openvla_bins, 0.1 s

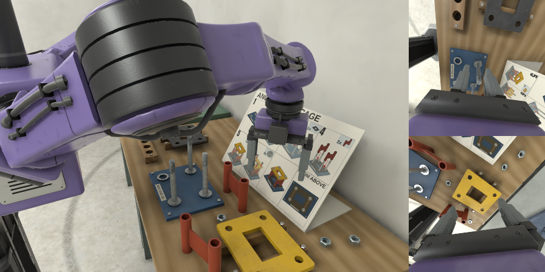R 152 68 568, 1 90 43, 92 16 -35, 94. L -89 -67 909, 2 90 43, 93 -18 33, 34. Base. Camera 538, -1 -90 -43

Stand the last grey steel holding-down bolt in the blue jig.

128 128 128 128 128 128 255 113 123 144 128 128 128 93 128 128 128
